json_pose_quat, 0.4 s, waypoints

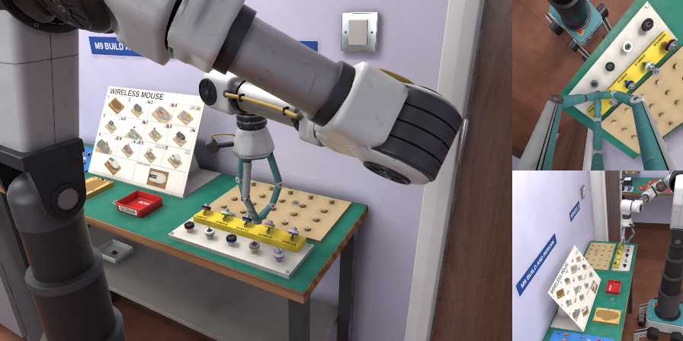R 352 -155 97, 0 0 -100, 97 26 1, 0, tips 0 -4 198, 6 4 199, -6 3 199. Camera -268 -622 545, 73 55 -40, 58 -81 -5
{"arm": {"position": [0.352, -0.155, 0.097], "rotation": [0.001, 0.607, 0.794, 0.002], "gripper": 0.000, "thumb": [0.000, -0.004, 0.198], "index": [0.006, 0.004, 0.199], "middle": [-0.006, 0.003, 0.199]}}

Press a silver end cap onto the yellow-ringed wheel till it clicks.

{"arm": {"position": [0.338, -0.154, 0.081], "rotation": [-0.001, 0.607, 0.794, 0.001], "gripper": 0.003, "thumb": [0.000, 0.005, 0.194], "index": [-0.008, -0.004, 0.193], "middle": [0.008, -0.004, 0.193]}}
